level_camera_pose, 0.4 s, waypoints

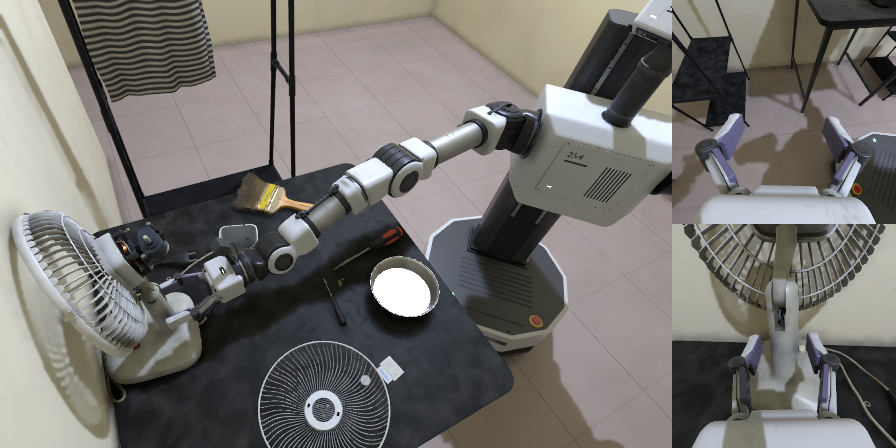R -234 688 358, -84 6 -55, -55 0 84, 57. L 844 736 279, -81 51 -28, -31 2 95, 96. Camera 1533, 8 77 64, 100 -10 0
R441672339416506445445500584057 L711684320419551472469502595096

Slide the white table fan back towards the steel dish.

hold
